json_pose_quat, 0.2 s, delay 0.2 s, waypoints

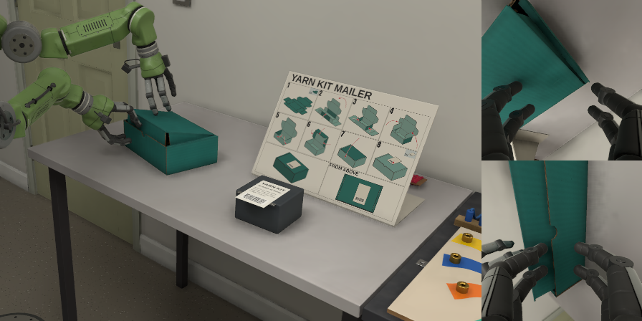R 483 15 84, 80 0 -60, -60 0 -80, 36, tips 18 -27 147, 18 25 146, -18 25 147, -18 -29 147. L 622 64 137, 31 -5 -95, 61 78 16, 94, tips 18 48 147, 18 -62 146, -18 -48 147, -18 48 147. Base. Camera -132 -1353 642, 55 74 -40, 82 -58 5
{"right": {"position": [0.483, 0.015, 0.084], "rotation": [0.317, -0.633, 0.633, -0.314], "gripper": 0.036, "thumb": [0.018, -0.027, 0.147], "index": [0.018, 0.025, 0.146], "middle": [-0.018, 0.025, 0.147], "ring": [-0.018, -0.029, 0.147]}, "left": {"position": [0.622, 0.064, 0.137], "rotation": [0.154, 0.331, 0.931, 0.029], "gripper": 0.094, "thumb": [0.018, 0.048, 0.147], "index": [0.018, -0.062, 0.146], "middle": [-0.018, -0.048, 0.147], "ring": [-0.018, 0.048, 0.147]}, "base": [0.000, 0.000, 0.000]}

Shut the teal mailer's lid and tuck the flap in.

{"right": {"position": [0.480, 0.015, 0.085], "index": [0.018, 0.025, 0.147], "ring": [-0.018, -0.030, 0.148]}, "left": {"position": [0.621, 0.063, 0.134], "rotation": [0.155, 0.331, 0.930, 0.031], "gripper": 0.095, "index": [0.018, -0.062, 0.145]}}
